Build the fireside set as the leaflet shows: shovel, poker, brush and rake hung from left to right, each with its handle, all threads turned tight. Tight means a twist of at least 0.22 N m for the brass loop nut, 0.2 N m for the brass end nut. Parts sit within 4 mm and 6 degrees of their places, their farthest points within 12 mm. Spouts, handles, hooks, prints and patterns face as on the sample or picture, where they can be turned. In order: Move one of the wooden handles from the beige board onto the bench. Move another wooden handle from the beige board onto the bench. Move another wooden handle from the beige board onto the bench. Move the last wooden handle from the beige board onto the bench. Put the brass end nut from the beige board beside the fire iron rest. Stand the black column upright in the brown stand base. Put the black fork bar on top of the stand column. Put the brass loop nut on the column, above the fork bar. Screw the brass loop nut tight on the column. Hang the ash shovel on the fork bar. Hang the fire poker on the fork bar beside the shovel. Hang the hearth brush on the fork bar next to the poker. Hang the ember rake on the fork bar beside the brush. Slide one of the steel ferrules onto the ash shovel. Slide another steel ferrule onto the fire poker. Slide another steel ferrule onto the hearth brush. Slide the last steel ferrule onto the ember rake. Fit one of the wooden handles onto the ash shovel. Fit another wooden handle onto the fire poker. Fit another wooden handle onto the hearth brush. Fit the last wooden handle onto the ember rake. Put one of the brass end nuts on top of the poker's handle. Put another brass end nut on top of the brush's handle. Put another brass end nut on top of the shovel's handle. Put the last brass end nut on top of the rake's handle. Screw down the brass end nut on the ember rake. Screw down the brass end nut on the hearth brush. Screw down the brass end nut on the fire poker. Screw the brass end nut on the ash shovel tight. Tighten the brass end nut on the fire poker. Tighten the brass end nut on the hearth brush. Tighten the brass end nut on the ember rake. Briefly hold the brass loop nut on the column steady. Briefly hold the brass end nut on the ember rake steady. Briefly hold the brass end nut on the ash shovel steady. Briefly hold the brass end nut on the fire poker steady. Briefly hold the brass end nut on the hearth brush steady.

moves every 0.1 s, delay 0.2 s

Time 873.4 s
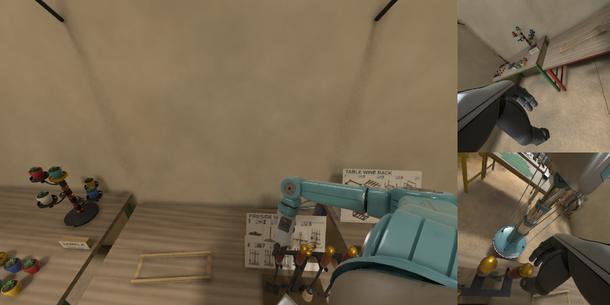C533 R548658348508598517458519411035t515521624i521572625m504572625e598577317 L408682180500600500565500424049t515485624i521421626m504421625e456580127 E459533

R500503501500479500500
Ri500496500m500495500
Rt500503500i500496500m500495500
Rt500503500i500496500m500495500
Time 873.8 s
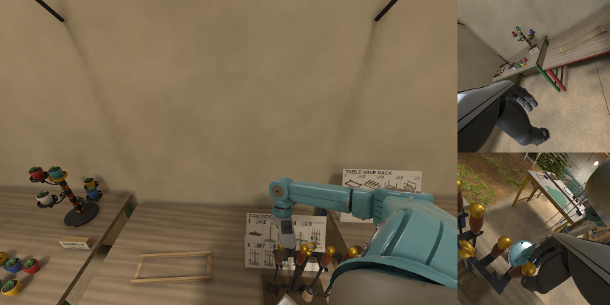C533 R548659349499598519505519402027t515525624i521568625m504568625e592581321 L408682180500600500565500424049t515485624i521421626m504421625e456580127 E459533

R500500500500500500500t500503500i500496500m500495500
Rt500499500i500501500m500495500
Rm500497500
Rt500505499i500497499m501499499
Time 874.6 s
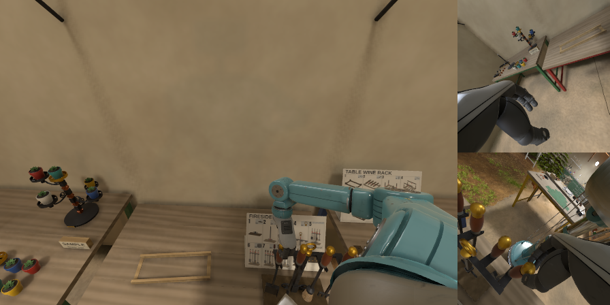C533 R548659349499598519503519402020t515528624i521565625m504561625e592581321 L408682180500600500565500424049t515485624i521421626m504421625e456580127 E459533

R498501500500557500500t501508498
R498500500500558500500t502510498i500494499m500497499e519493482
R498500500500557500500t502512497i499493498
R498501501500557500500t503513497
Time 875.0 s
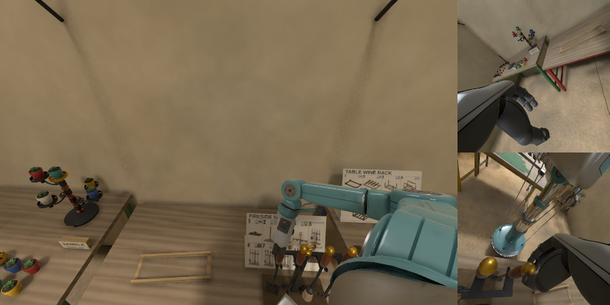C533 R548660348512598515437519425019t514528624i521564625m504561625e597578317 L408682180500600500565500424049t515485624i521421626m504421625e455580127 E459533

R498501501500558500500
R498500502500558500500e515503472
R498500501500557501500
R498500502500557501500e503526460
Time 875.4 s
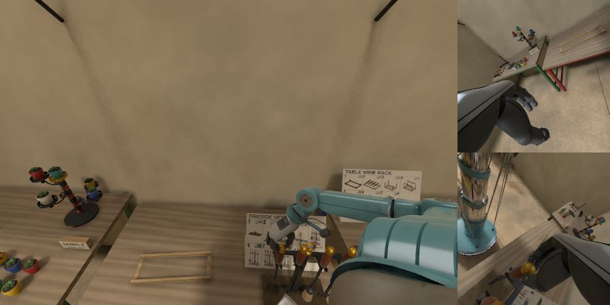C533 R547660349520598501402520498019t514528624i521564625m504560625e605576308 L408682180500600500565500424049t515485624i521421626m504421625e455580127 E459533

R499501502500557500500
R499501502501558500500
R499500502501558500500
R499500502500558500500
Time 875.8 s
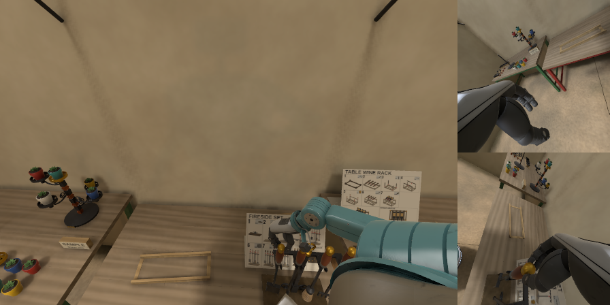C533 R547660349513598486432520571019t514528624i521564625m504560625e607585292 L407682180500600500565500424049t515485624i521421626m504421625e455580127 E459533

R500501502500558499500
R500501502500558499500
R500501501500558499500
R500501500500558500500
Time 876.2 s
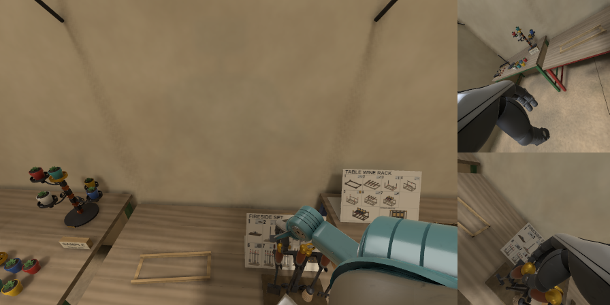C533 R548660350498598481508519598019t514528624i521564625m504560625e593605277 L408682180500600500565500424049t515485624i521421626m504421625e455580127 E459533

R500501499499558500500e446524505
R500501498499558499500e457515516
R500501498499558499500t504512496i500492497e466509523
R500500499500558499500e454509520
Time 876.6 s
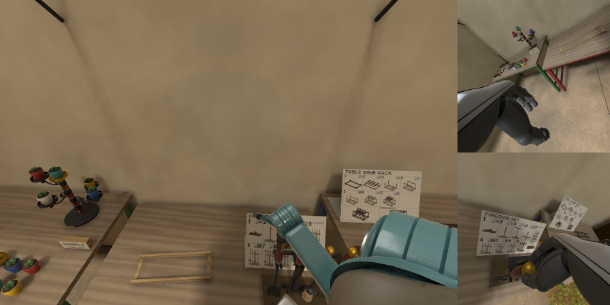C533 R548660350484598489578520559019t514529624i521564625m504560625e571617274 L408682180500600500565500424049t515485624i521421626m504421625e456580127 E459533

R500499500500558500500e420509513
R497500498499545500500e419503509
R494501496498522500500
hold
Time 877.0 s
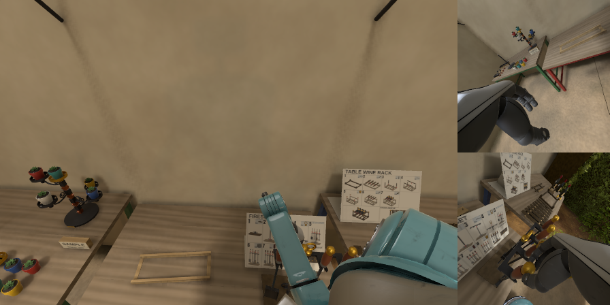C533 R549660350481598505596520482018t516529624i521565625m504560625e549621281 L408682180500600500565500424049t515485624i521421626m504421625e455580127 E459533

R499500500499501500500
hold
hold
hold
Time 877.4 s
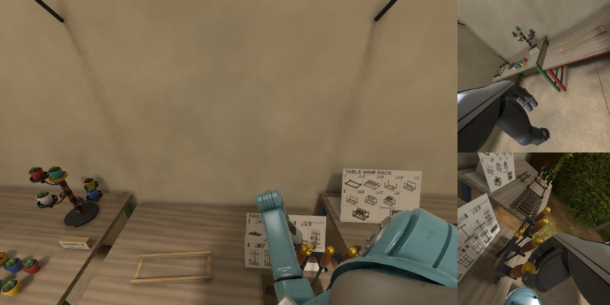C533 R548660349482598506594519471018t516529624i522565625m504560625e538621282 L407682180500600500565500424049t515485624i521421626m504421625e455580127 E459533

R499500500
hold
Rt501506499i499496499m500499500
Rt499500500i500500501m500500501
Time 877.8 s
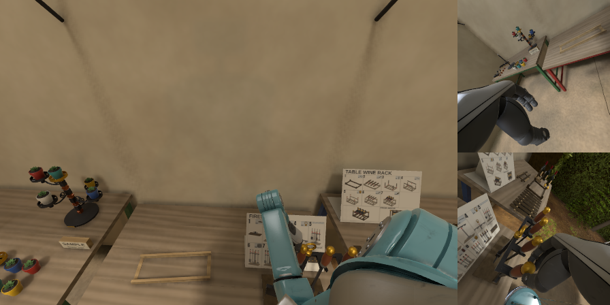C533 R548660349482598505594519471018t516529624i522565625m504560625e538621282 L408682180500600500565500424049t515485624i521421626m504421625e455580127 E459533

Rt500499500i500501500m500501500
Rt500498500i500501500m500502500
Rt500498500i500502499m500502499
Rt500497500i500502500m500503500
Rt500496500i500506500m500509500
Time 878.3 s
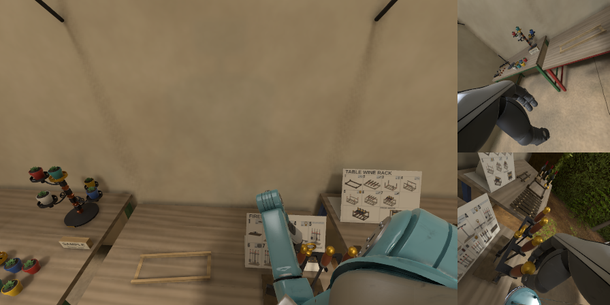C533 R548660349482598505594519471023t515527624i521567625m504562626e538621282 L408682180500600500565500424049t515485624i521421626m504421625e455580127 E459533

Rt500496500m500509500
Ri500502500
hold
R500498501500487500500e514501495
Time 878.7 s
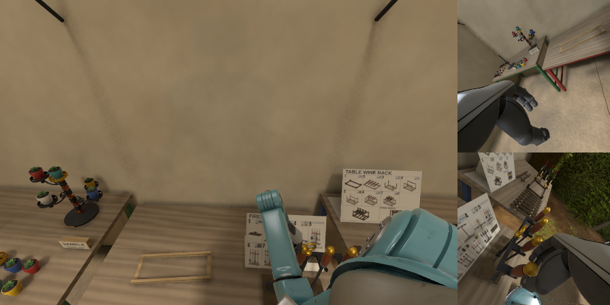C533 R548660349482598505594519471034t515523624i521573625m504571625e538621282 L408682180500600500565500424049t515485624i521421626m504421625e456580127 E459533

R500494502500465500500e537502488
R500494501500449500500e550501482
R499497501500443500500e553497482
R498499502500442500500e563489488
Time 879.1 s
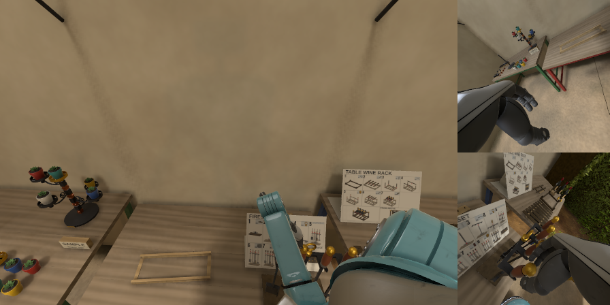C533 R548658350481598499598519503035t515522624i521572625m504572625e545621280 L408682180500600500565500424049t515485624i521421626m504421625e456580127 E459533

R497500501500442501500
R498500500500443501500
R498500500500443501500
R498499500500442501500
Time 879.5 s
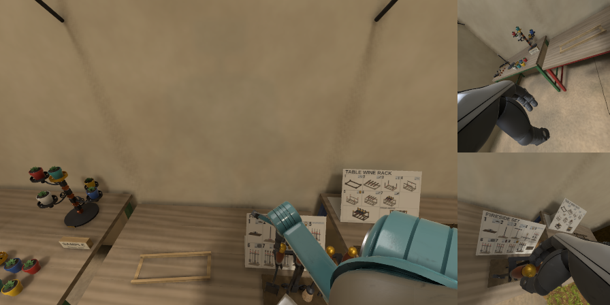C533 R547658349488598485563519575035t515522624i521572625m504572625e570618275 L408682180500600500565500424049t515485624i521421626m504421625e455580127 E459533

R498499500500442501500
R498499500500443501500
R499500500500443501500
R499500499500443501500
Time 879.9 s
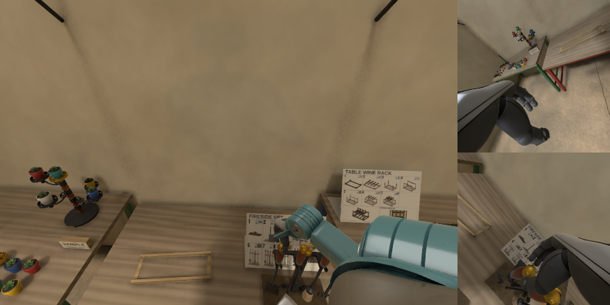C533 R547658349504598481486519597035t515522624i521572625m504572625e591606276 L408682180500600500565500424049t515485624i521421626m504421625e455580127 E459533

R499499499500443501500
R500499499500443501500e515456546
R501499499500443501500
R501499499500442501500e495477539
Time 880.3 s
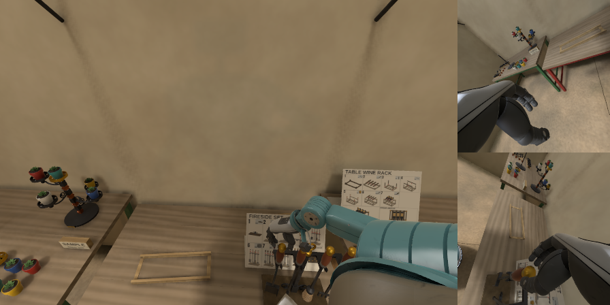C533 R547658348517598489418520554035t515522624i521572625m504572625e606587291 L408682180500600500565500424049t515485624i521421626m504421625e455580127 E459533

R501499500500442500500
R501499500500443500500
R502499500500443500500
R503500500500442501500
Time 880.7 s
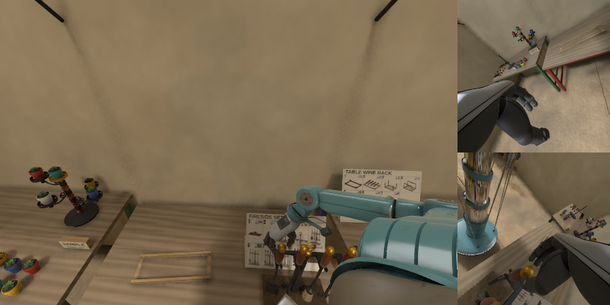C533 R547658348519598505405520475035t515522624i521572625m504572625e606576307 L408682180500600500565500424049t515485624i521421626m504421625e455580127 E459533

R503500500500442501500
R503502500500442500500
R502506500500443499500
R501506500500455500500t500504500i500496500m500495500
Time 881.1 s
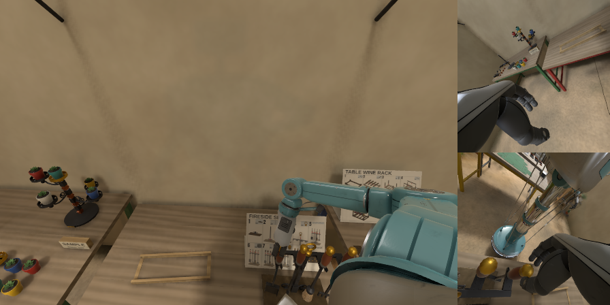C533 R548658348508598517456519412035t515522624i521572625m504572625e598577317 L408682180500600500565500424049t515485624i521421626m504421625e455580127 E459533

R500503501500478500500
R500501500500494500500i500496500m500495500
Rt500503500i500496500m500495500
Ri500496500m500495500
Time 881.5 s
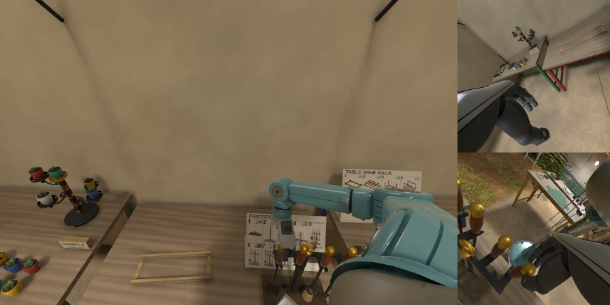C533 R548660348499598519505519402028t515525624i521568625m504568625e592581321 L408682180500600500565500424049t515485624i521421626m504421625e456580127 E459533

Rt500503500i500496500m500495500
Rt500498500i500501500m500495500
Rm500495500
Rt500499500i499500500m500499500
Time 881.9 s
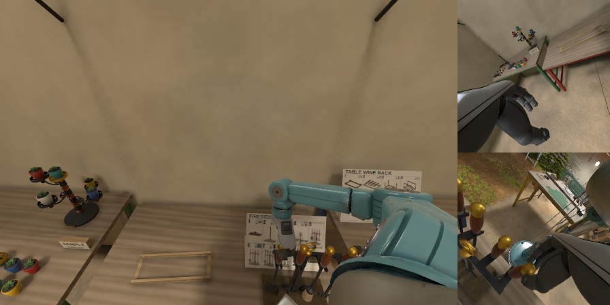C533 R548660348499598519505519402022t515527624i522565625m504562625e592581321 L408682180500600500565500424049t515485624i521421626m504421625e456580127 E459533

Rt500505499i499496499m500499499
Rt500507499i500495499
hold
R500500500500512500500t501506499i500496499m501498499
R499500500500533500500t501507499i500495499
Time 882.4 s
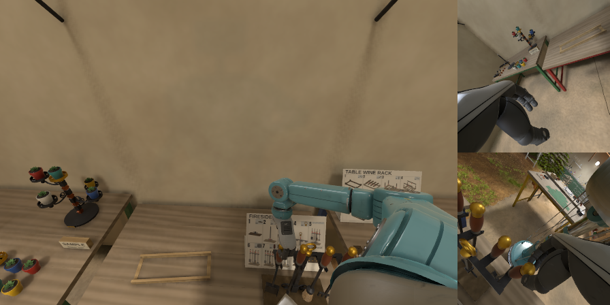C533 R548660348499598519505519402021t515527624i521564625m504560625e592581321 L408682180500600500565500424049t515485624i521421626m504421625e456580127 E459533

R498500500500548500500t501508499i499494499m500497499
R498500500500553500500e517494486
R498500500500553500500t502510497i499494498
R498500500500554500500t502512497i500493498m500497499
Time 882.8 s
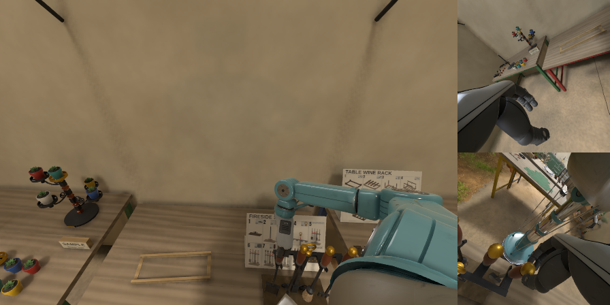C533 R548660348506598518466519408020t515527624i521564625m504560625e595580319 L408682180500600500565500424049t515485624i521421626m504421625e456580127 E459533

R498500500500554500500t503512497
R498500501500554500500
R498500501500553501500e514501475
R498500501500553501500
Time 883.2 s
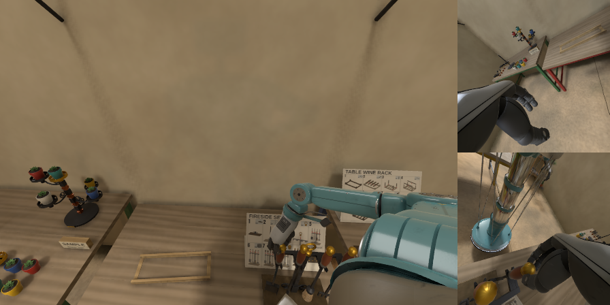C533 R548660348518598508411520460019t514528624i521564625m504560625e603576312 L408682180500600500565500424049t515485624i521421626m504421625e455580127 E459533

R498501501500554500500e508517466
R498501502500554500500
R499500502500554500500e492540456
R499500502501554500500
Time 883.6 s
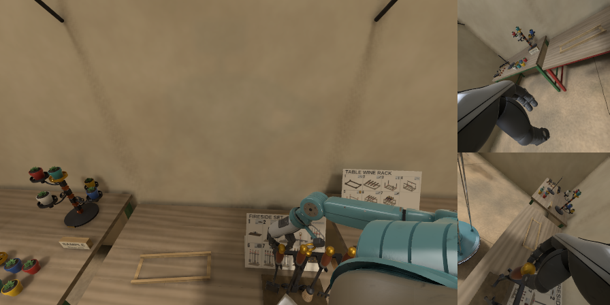C533 R547660349518598493408520534019t514527624i521563625m504560625e608579300 L408682180500600500565500424049t515485624i521421626m504421625e455580127 E459533

R499500502501554500500
R500500502500554500500
R500500502500554500500
R500500501500554499500
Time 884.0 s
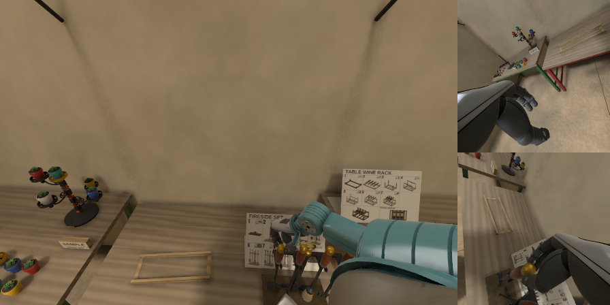C533 R547660349508598483459519589019t514528624i521563625m504560625e601596283 L407682180500600500565500424049t515485624i521421626m504421625e455580127 E459533

R499500500500542499500
R498500500500521499500
R498500500500506499500t504512497
hold
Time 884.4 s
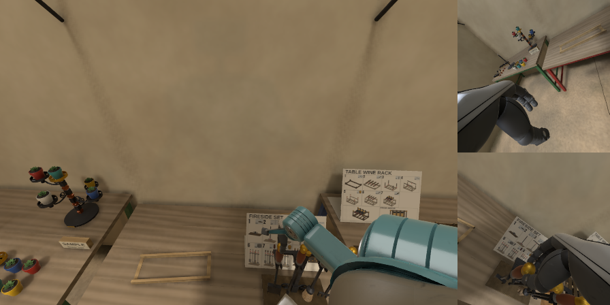C533 R548660350494598482529519594019t514528624i522563625m504560625e585611274 L408682180500600500565500424049t515485624i521421626m504421625e456580127 E459533

Rt504510498i499494498m501498499
Rt504516495i499490496m501496498
Rt505526491i499483494m501492497
R499500500500507500500t506534485i499477491m500489495
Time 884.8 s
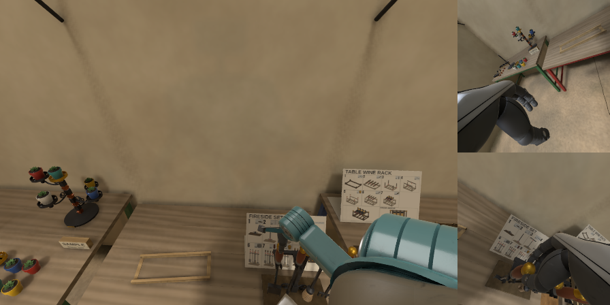C533 R548660350494598483534519592019t515528624i521564625m504560625e583612274 L408682180500600500565500424049t515485624i521421626m504421625e455580127 E459533

R500500500500519500500t506537482i499475489m500488494
R500500500500528500500t506537483i498475489
R499500500499532500500i493474488m501493497
R500500500500532500500t510530485i487474487
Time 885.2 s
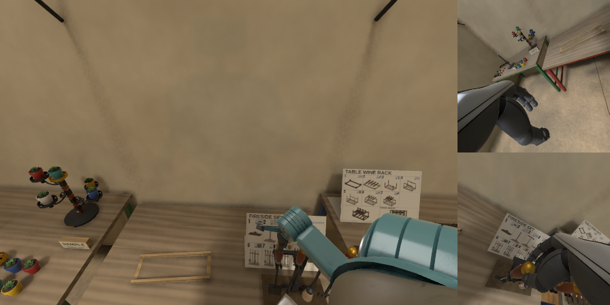C533 R548660350492598484545518587014t515531623i527563625m503556624e579614274 L407682180500600500565500424049t515485624i521421626m504421625e455580127 E459533

R501500500500532500500t512528486i487471485e478507509
R501500499500532500500t511527487i491469486e485504513
R501500499499532500500
R501500499499532500500i496465484m501499499
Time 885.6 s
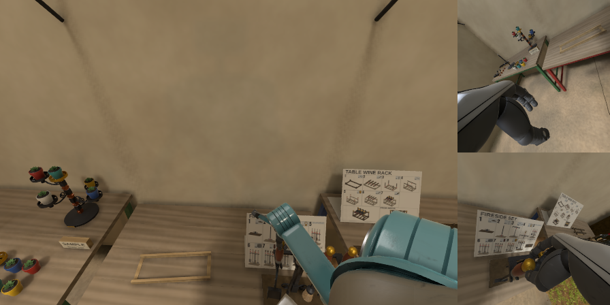C533 R548660350484598489579519558009t514536622i524569626m504553622e568618275 L408682180500600500565500424049t515485624i521421626m504421625e456580127 E459533

R500500499499531500500
R500500499500531499500
R501499499500532499500e465503509
R501500499500525500500e464501505
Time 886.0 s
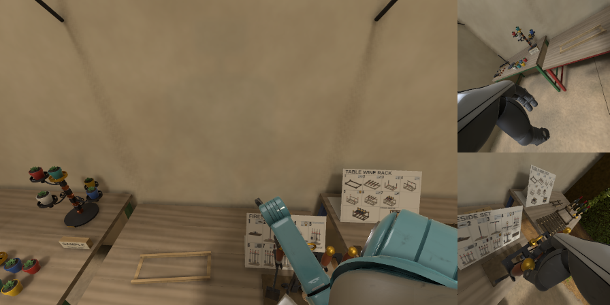C533 R548660349481598497597520516010t517535622i522569626m504552622e557621279 L408682180500600500565500424049t515485624i521421626m504421625e456580127 E459533

R500500499500512500500m500501500
hold
hold
hold
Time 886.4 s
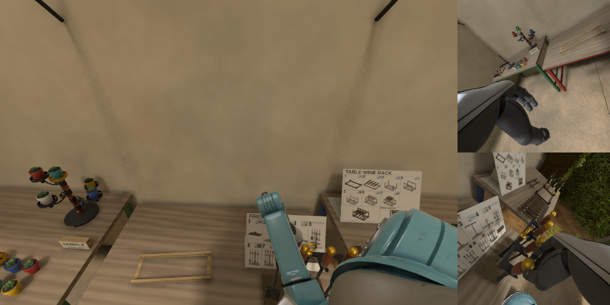C533 R548660349481598504597519483010t518535622i521569626m505552622e545621281 L408682180500600500565500424049t515485624i521421626m504421625e456580127 E459533

hold
R501500500
R502500500t504528486i499464483m500501501
hold
R502500499
hold
